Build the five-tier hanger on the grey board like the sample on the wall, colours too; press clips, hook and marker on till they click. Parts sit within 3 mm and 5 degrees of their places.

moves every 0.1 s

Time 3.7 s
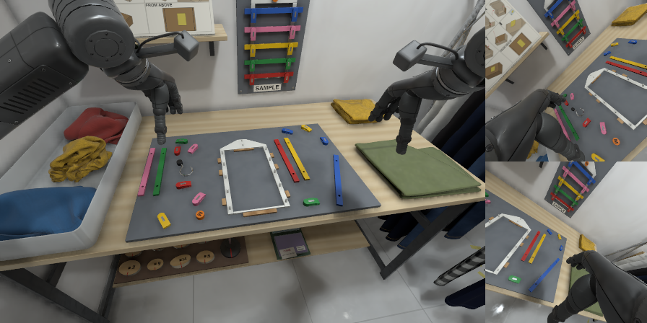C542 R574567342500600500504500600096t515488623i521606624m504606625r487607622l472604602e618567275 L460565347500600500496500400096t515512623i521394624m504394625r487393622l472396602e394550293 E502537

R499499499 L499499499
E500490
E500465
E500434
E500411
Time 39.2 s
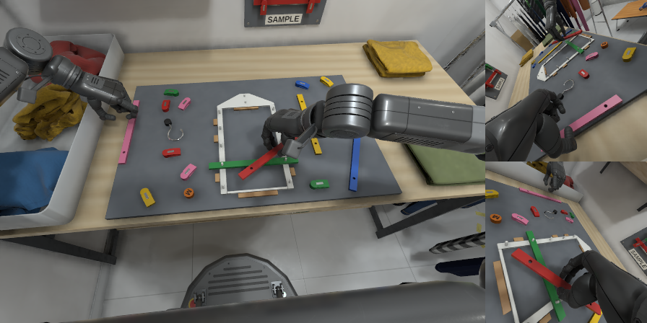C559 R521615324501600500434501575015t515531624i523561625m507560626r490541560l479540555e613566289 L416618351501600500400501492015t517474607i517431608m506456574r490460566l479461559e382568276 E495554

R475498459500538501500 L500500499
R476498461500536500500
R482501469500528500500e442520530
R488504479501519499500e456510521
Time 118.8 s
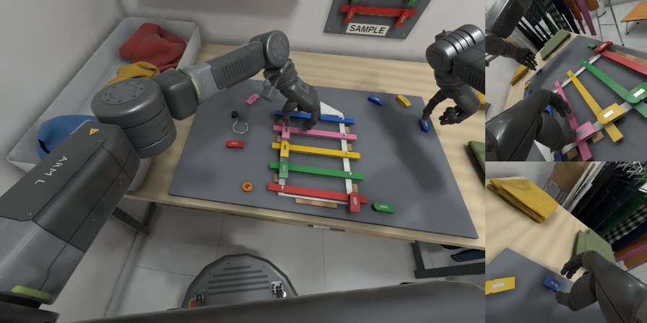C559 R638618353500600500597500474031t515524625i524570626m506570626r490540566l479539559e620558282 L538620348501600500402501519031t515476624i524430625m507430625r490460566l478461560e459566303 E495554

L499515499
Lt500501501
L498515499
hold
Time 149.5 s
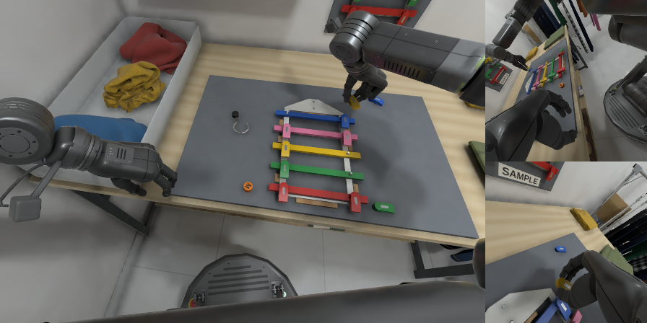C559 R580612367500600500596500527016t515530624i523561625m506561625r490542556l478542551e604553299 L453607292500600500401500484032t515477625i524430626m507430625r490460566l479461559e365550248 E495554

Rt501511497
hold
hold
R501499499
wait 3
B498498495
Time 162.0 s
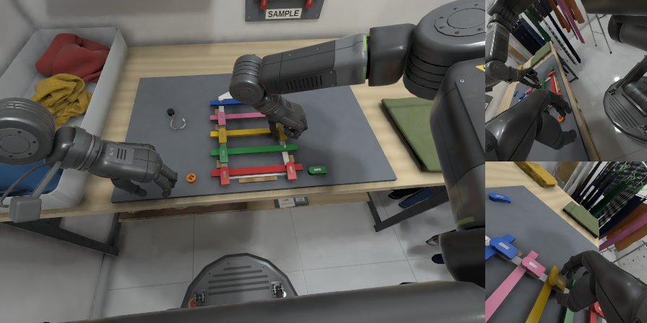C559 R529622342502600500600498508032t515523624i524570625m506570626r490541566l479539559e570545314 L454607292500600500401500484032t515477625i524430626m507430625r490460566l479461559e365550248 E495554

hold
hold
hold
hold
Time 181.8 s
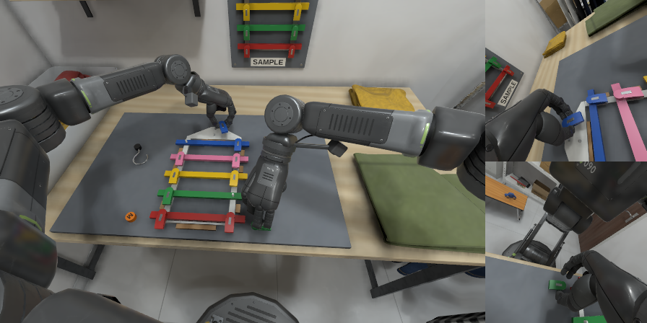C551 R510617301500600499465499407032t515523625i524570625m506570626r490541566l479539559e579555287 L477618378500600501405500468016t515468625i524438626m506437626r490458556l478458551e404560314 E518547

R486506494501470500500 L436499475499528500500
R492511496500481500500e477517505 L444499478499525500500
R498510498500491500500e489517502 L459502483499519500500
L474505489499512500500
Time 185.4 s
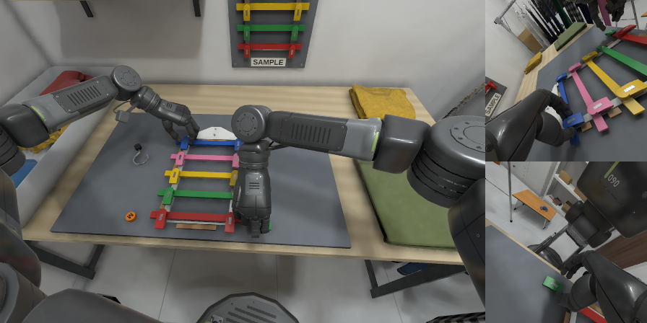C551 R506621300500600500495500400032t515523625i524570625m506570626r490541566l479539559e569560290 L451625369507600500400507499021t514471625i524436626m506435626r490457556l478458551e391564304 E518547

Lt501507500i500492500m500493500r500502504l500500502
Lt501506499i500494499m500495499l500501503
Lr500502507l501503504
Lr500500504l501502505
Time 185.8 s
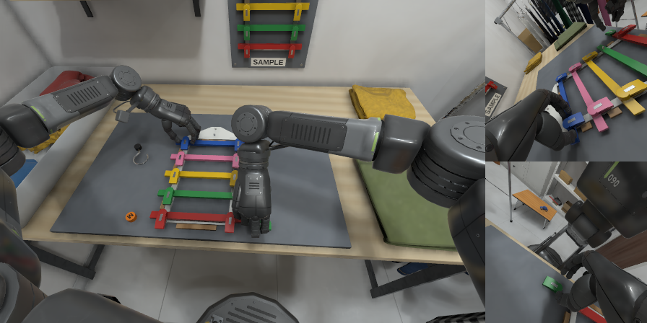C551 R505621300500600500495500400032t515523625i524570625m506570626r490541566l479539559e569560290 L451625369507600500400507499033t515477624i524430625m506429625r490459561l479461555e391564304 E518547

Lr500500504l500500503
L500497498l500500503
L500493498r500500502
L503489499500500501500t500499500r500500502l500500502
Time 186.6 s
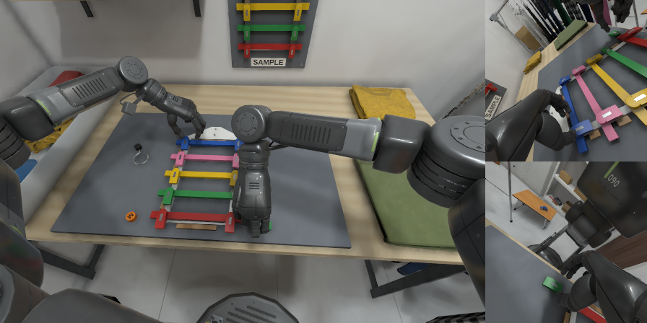C551 R506621300500600500495500400032t515523625i524570625m506570626r490541566l479539559e569560290 L456620370501600500400501499032t515476624i524429625m506429625r490460566l479461560e393563306 E518547

L511503502
L505506500500500501500
L501510499
L501511498
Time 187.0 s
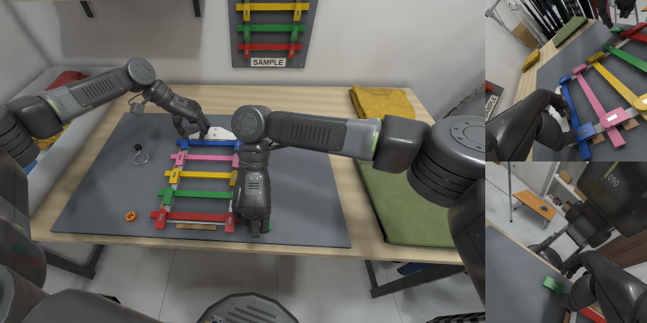C551 R505621300500600500495500400032t515523625i524570625m506570626r490541566l479539559e569560290 L457622371500600501400500499032t516476624i524429625m506429625r490460566l479461560e395563308 E518547

L500514498
L500515498t499501501
hold
hold
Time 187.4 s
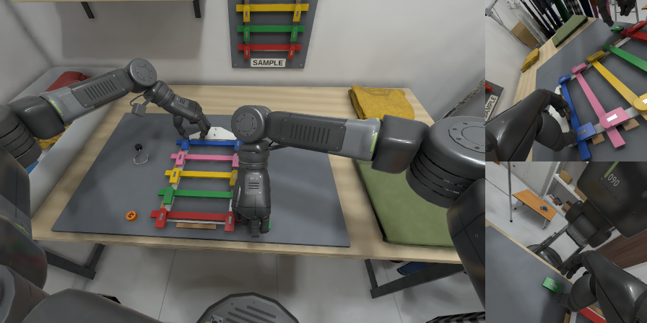C551 R505621300500600500495500400032t515523625i524570625m506570626r490541566l479539559e569560291 L457623372499600501400499499032t516477624i524429625m506429625r490460566l479461560e396564309 E518547

hold
R500505502e499510500 L499504498
R500512503500501500500e499520498 L498494498
R501517503e499526497 L492489498500498498500t499501501
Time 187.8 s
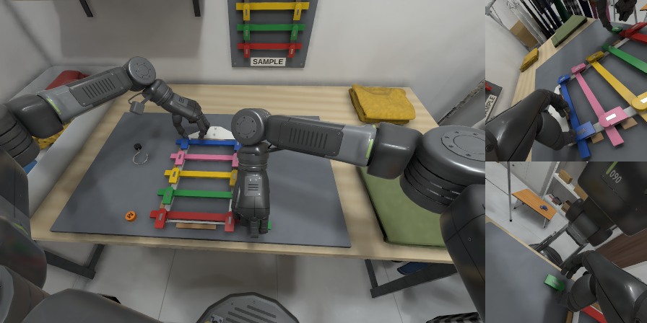C551 R505624300500600500495500400032t515523625i524570625m506570626r490541566l479539559e569564290 L457622371499600500400499499032t515477625i524429625m506429625r490460566l479461560e396563308 E518547

R502516500t500503500i500497500m500497500e499524496 L484486497501495498500
R501514497t500505500i500495500m500495500 L466488495500491499500t501500500
R500509497t500505500i500495500m500495500 L450488495500487500500
Rt500505500i500495500m500494500 L437493495500484500500
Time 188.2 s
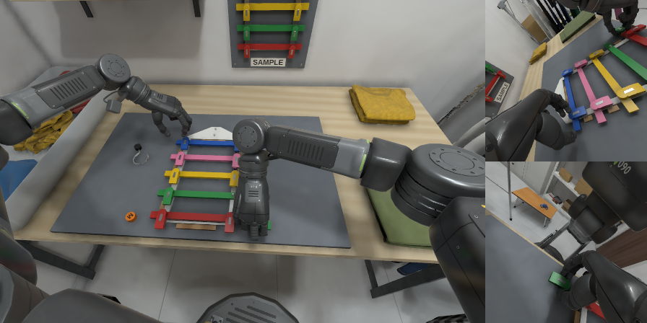C551 R505629300500600500494500400023t516527625i524565625m506566626r490541566l479539559e569571289 L441617370500600500401500485033t515477625i524429625m506429625r490460566l479461560e387561301 E518547

Rt500505500i500495500m500494500 L432497495500482500500
R501501499i500495500m500494500 L435499494500482500500
Rt499506500i500495500m500494500 L441500495500484500500
Rt499505498i499498499m500497498 L457505496500489500500
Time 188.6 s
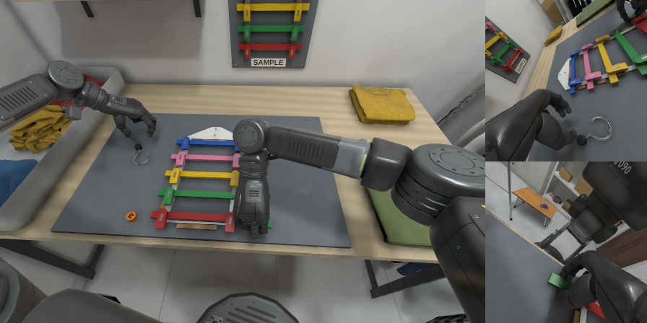C551 R506629301500600500494500400018t516528625i524561626m506561626r490541566l479539559e569571289 L418618368500600500407500464033t515477625i524429625m506429625r490460566l479461560e378560288 E518547

R501500499t500512496i499496498m500495497r500500498l500500499 L473510498500493500500
R501496498t501519493i498494497m499493496r500500497l501500497 L488509498
R501489497500501500500t501520494i499493498
R499480500500506500500t501518495i499492498m499492497r500500497
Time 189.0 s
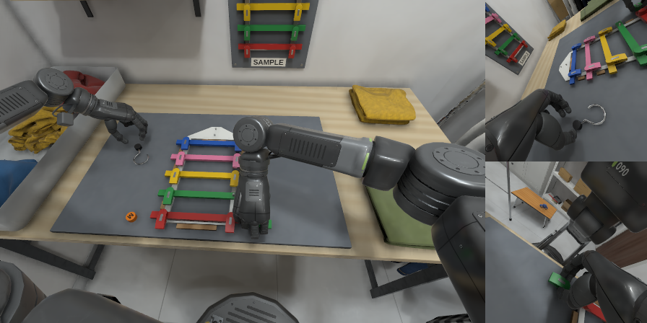C551 R506628300500600500494500400016t516531624i523562625m506561625r490541563l479539557e570571288 L411621368500600500409500458033t515477625i524429625m506429625r490460566l479461560e376560285 E518547

R497475503500513500500t501517495i499491497r500500497l501501498
R491477509500526500500t501516495m500491496l501501498 L501498499500499500500
R487483514500537500500r500500497l500500498e512494498
R484491518500547500500l500500498e516497497
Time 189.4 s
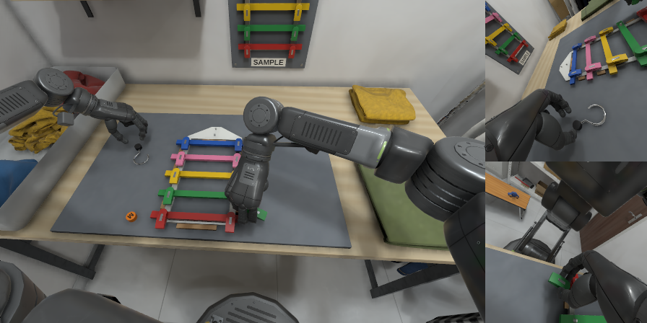C551 R502619305501600500455500411015t516531624i524562625m506561625r490541560l479540554e573568288 L411621368500600500410500457033t515477625i524429625m506429625r490460566l479461560e376559285 E518547

R483496519500551500500e519499495 L501499499e501497501
R482499520501553501500r500501497l500501498e520500494
R482499520501553501500e518496494
R483499518501550501500e514491496
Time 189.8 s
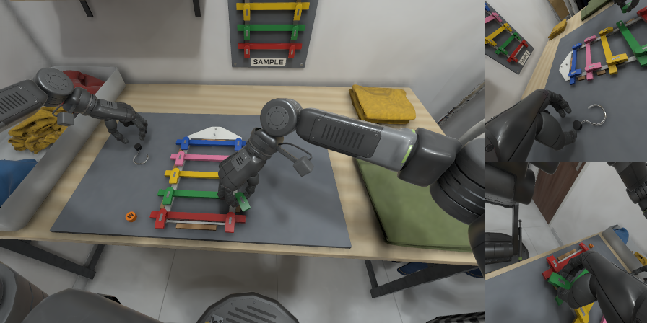C551 R494619313501600499407500464015t516531624i524562625m506561625r490541557l479541552e581567286 L411621368500600500409500457033t515477625i524429625m506429625r490460566l479461560e376559285 E518547

R484499516501544501500
R488502512501533501500r499501499l500501499
R493505507501521501500
R498507502501511500500
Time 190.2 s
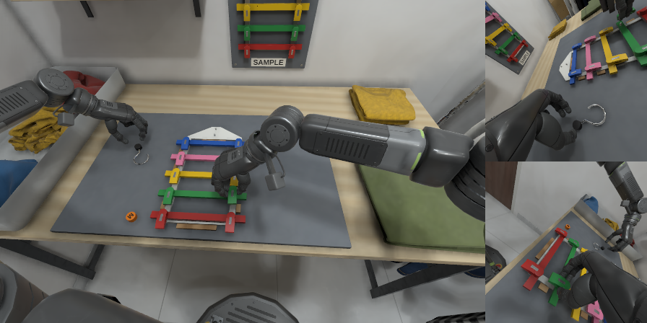C551 R490620318500600500400500505015t516531624i524562625m506561625r490542556l478542551e583563286 L411621368500600500409500457033t515477625i524429625m506429625r490460566l479461560e376559286 E518547

R500507500
R501505499
hold
hold
hold
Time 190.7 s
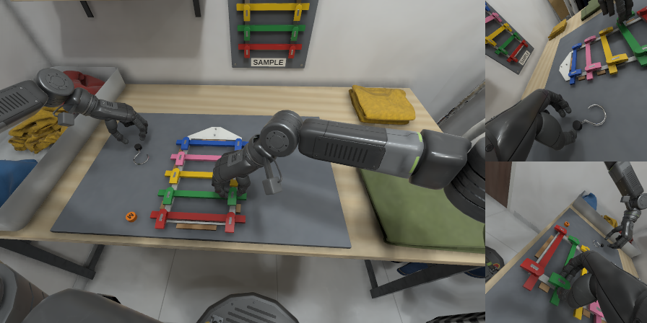C551 R490622318500600500400500507015t516531624i524562625m506561625r490542556l478542551e583564285 L411621368500600500409500458033t515477625i524429625m506429625r490460566l479461560e376559286 E518547

R501500499500499504500
R502501499500499507500
R503502499500499507500
R502501498501499505500
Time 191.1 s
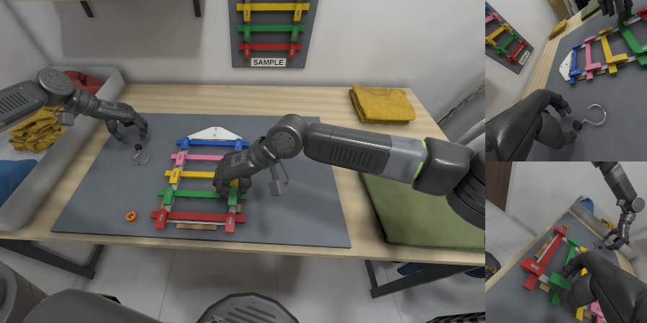C551 R490623318493600500400493506015t516531624i524562625m506561625r490542556l478542551e586568284 L411621368500600500409500457033t515477625i524429625m506429625r490460566l479461560e376559286 E518547

R500503498
R500505499500500501500
R500505499
R501503499
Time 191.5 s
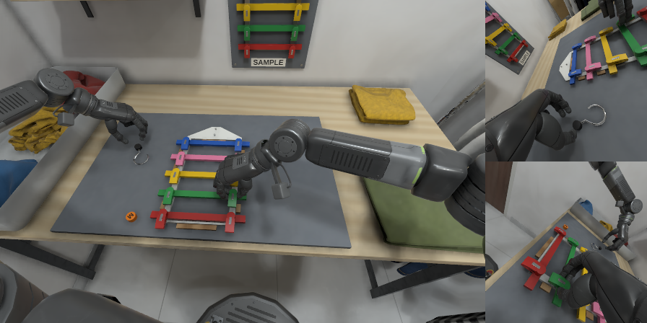C551 R490625318491600500401491505015t516531624i524562625m506561625r490542556l478542551e587570283 L411621368500600500409500457033t515477625i524429625m506429625r490460566l479461560e376559286 E518547

hold
hold
hold
Rt501508498i499495499m500496499
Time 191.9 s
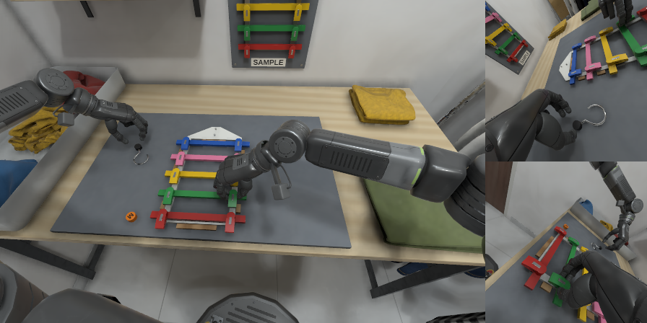C551 R490625318491600500401491505015t516531624i524562625m506561625r490542556l478542551e586570283 L411621368500600500409500457033t515477625i524429625m506429625r490460566l479461560e376559286 E518547

R501498498t501500500i500500501m500499500
Rt500499500i500501500m500501500
Rt500499500i500501500m500501500
Rt500498500i500502499m500502499
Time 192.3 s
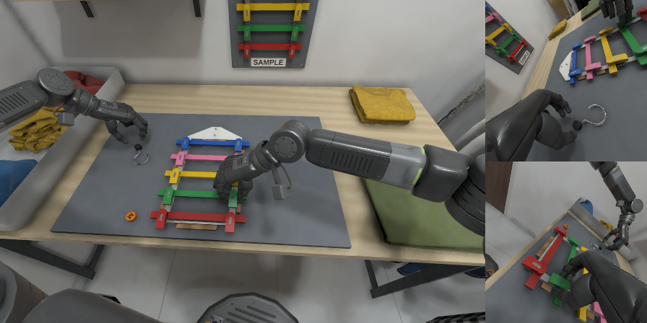C551 R490625318491600500401491505019t515529624i524563626m506563626r490542556l478542551e587570283 L411621368500600500409500457033t515477625i524429625m506429625r490460566l479461560e376559285 E518547

Rt500498500i500503500m500502500
Rt500494500i500506500m500508500r500500503l500499501
Rt500495500m500507500r500499504l501498505
Rt500497500i500504500m500505500r501497505l500499504
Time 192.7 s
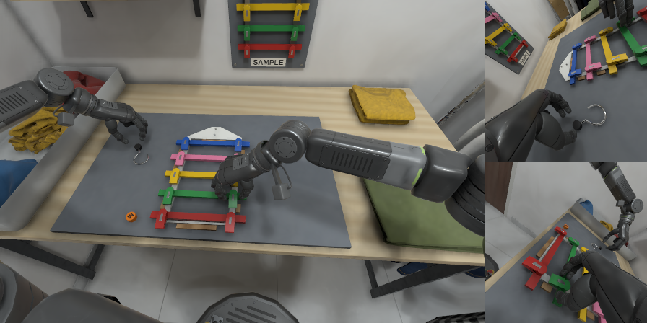C551 R490625318491600500401491505031t515524624i524569626m506570626r490541559l479540554e587570283 L411621368500600500409500457033t515477625i524429625m506429625r490460566l479461560e376559286 E518547

Rr500499505l500499503
Rr500499504l500500502
R500499496500500499500r500501503e497493503
R498501489500501496500r500500502l500500502e496488504
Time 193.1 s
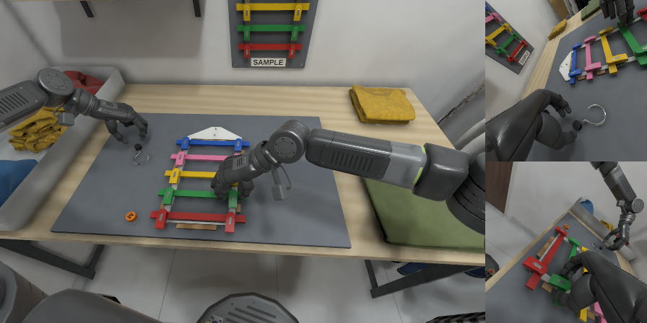C551 R490625318492600500400492505032t515524624i524570626m506571626r490540564l478540556e587569283 L411621368500600500409500457033t515477625i524429625m506429625r490460566l479461560e376559286 E518547

R497501484500501494500r500500502
R498501485500501494500l500500502
R499501489500500496500
R497500494500500498500l501500501
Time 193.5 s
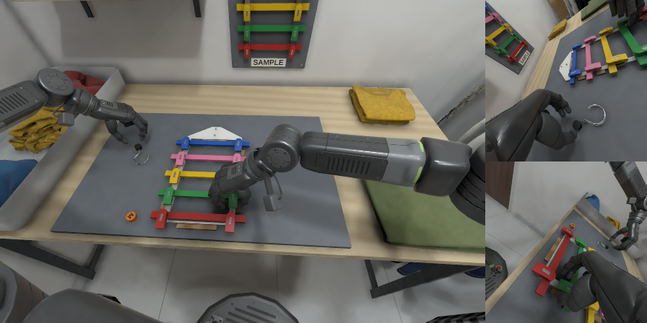C551 R489626312499600500400499506032t515523624i524570626m506571626r490540566l478540559e585565285 L411621368500600500409500457033t515477625i524429625m506429625r490460566l479461560e376559286 E518547

R497499498
Rl501499501
hold
R500499499
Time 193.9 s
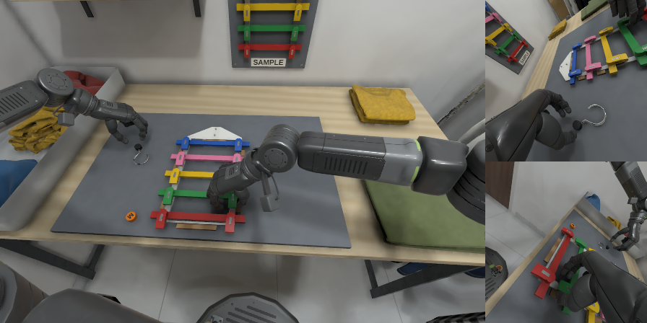C551 R488626312500600500400500506032t515523624i524570626m506571626r490540566l479539560e584565285 L411621368500600500409500457033t515477625i524429625m506429625r490460566l479461560e376559286 E518547

R501499499
R504499499
R505499499
hold
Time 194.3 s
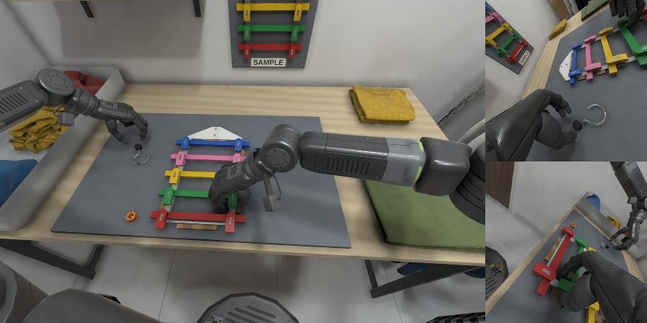C551 R489626312500600500400500506032t515523624i524570626m506571626r490540566l479539560e585565285 L411621368500600500409500458033t515477625i524429625m506429625r490460566l479461560e376559286 E518547

hold
hold
R501493498
R500488499
R497485504
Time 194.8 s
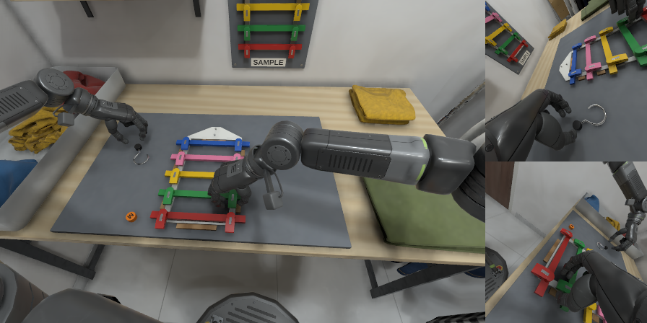C551 R489624312500600500400500506032t515523624i524570626m506571626r490540566l479539560e585564285 L411621368500600500409500457033t515477625i524429625m506429625r490460566l479461560e376559286 E518547

R493487509
R488492516
R486497519
R489502515
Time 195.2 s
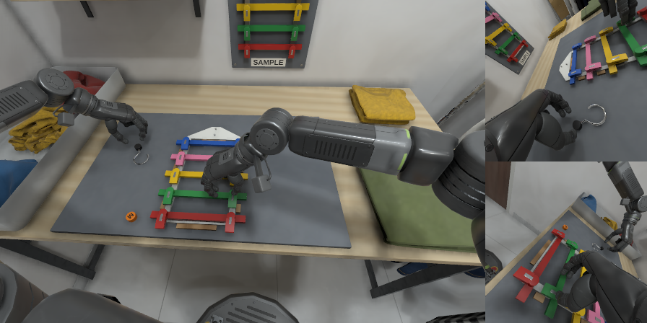C551 R484621319500600500400500506032t515523624i524570626m506571626r490540566l479539560e580563287 L411621368500600500409500457033t515477625i524429625m506429625r490460566l479461560e376559286 E518547

R494505507
R499508501
R501510499e496502501
R501513499e497503501
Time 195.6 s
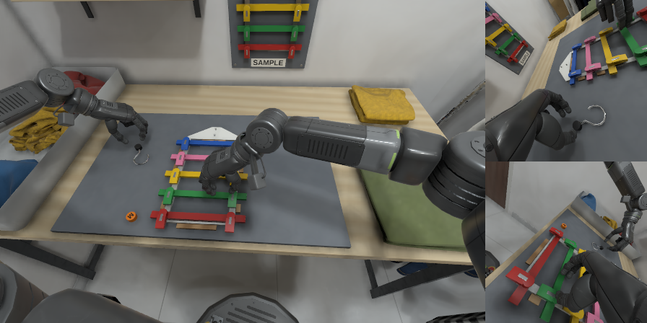C551 R483622321500600500400500506032t516524624i524570626m506571626r490540566l479539560e577565288 L411621368500600500409500457033t515477625i524429625m506429625r490460566l479461560e376559286 E518547

R501516499e498507500
R502516499500500500500e500510499
Rt499501501
hold
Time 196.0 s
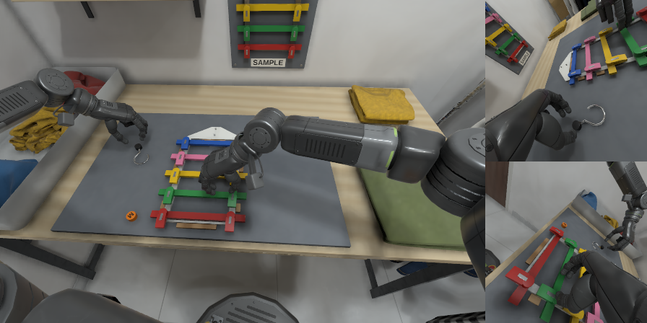C551 R483623321501600500400501507033t516523624i524570626m506571626r490540566l479539560e576564289 L411621368500600500409500457033t515477625i524429625m506429625r490460566l479461560e376559287 E518547

hold
R503505499 L500505501
R504495498t499502501 L500511502
R508490496500501502500t499501501 L501517501
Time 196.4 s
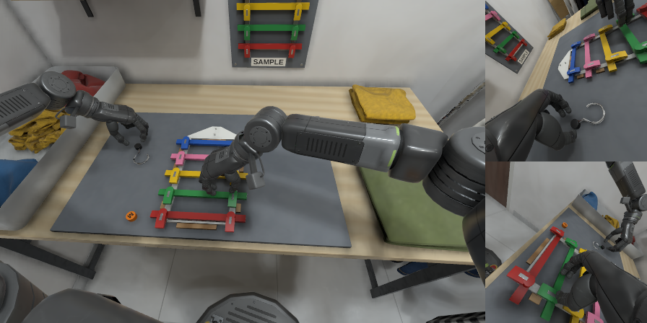C551 R483622320502600500400502506032t515524625i524570626m506571626r490540566l479539560e576563288 L411623368501600500409500458033t515477625i524429625m506429625r490460566l479461560e376559286 E518547

R516486491500502502500t499500500 L501517500500500501500t500496499i500502500m500502500
R530486482500504501500t500499500 L501513498t500494499i500504500m500504500
R543486475500505501500e545485481 L501508498t500495500i500504500
R553489470500506501500 Lt500497500i500504500m500504500
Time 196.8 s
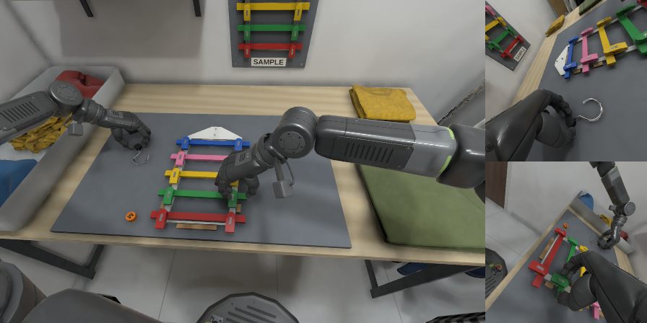C551 R494617314500600500401500511032t514524625i524570626m506571626r490540566l479539560e589559283 L411629368500600500409500458025t515472624i524433625m506432625r490460566l479461560e377561287 E518547

R558491467500507500500 Lt500497500i500504500m500504500
R560493465500507500500 Lt500496500i500504500m500504500
R560493465500507500500e553491452 Li500505500m500504500
R560494466499507499500e549491447 Lt500497500i500505500m500504500
